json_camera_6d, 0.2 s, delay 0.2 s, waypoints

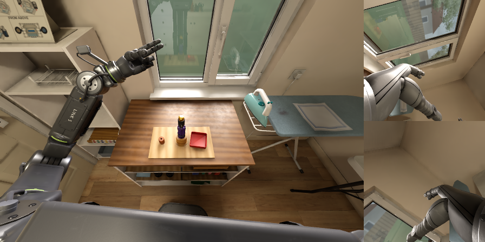R 445 -198 127, -7 -82 57, 100 -3 8, 81, tips 13 -11 103, 20 89 104, 5 90 105, -8 34 56, -18 32 50. L -85 -208 350, 88 -14 -45, -26 65 -71, 81, tips 13 11 103, 20 -89 104, 5 -89 105, -8 -33 56, -18 -33 50. Base. Head 5 52. Camera 762, 0 -62 -79
{"right": {"position": [0.445, -0.198, 0.127], "rotation": [0.048, -0.569, -0.821, 0.997, -0.028, 0.077], "gripper": 0.081, "thumb": [0.013, -0.011, 0.103], "index": [0.020, 0.089, 0.104], "middle": [0.005, 0.090, 0.105], "ring": [-0.008, 0.034, 0.056], "little": [-0.018, 0.032, 0.050]}, "left": {"position": [-0.085, -0.208, 0.350], "rotation": [-0.394, -0.744, -0.539, -0.263, 0.653, -0.710], "gripper": 0.081, "thumb": [0.013, 0.011, 0.103], "index": [0.020, -0.089, 0.104], "middle": [0.005, -0.089, 0.105], "ring": [-0.008, -0.033, 0.056], "little": [-0.018, -0.033, 0.050]}, "base": [0.000, 0.000, 0.000], "head": [0.080, 0.906]}

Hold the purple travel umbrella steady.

{"right": {"position": [0.445, -0.198, 0.127], "rotation": [0.047, -0.568, -0.822, 0.997, -0.028, 0.077], "gripper": 0.081, "thumb": [0.013, -0.010, 0.103], "index": [0.019, 0.089, 0.104], "middle": [0.005, 0.090, 0.105], "ring": [-0.009, 0.034, 0.056], "little": [-0.018, 0.033, 0.051]}, "left": {"position": [-0.107, -0.173, 0.444], "rotation": [-0.462, -0.578, 0.673, -0.775, -0.107, -0.623], "gripper": 0.081, "thumb": [0.013, 0.010, 0.103], "index": [0.019, -0.089, 0.104], "middle": [0.006, -0.089, 0.105], "ring": [-0.008, -0.033, 0.056], "little": [-0.018, -0.033, 0.051]}, "base": [0.000, -0.001, -0.001], "head": [0.079, 0.906]}
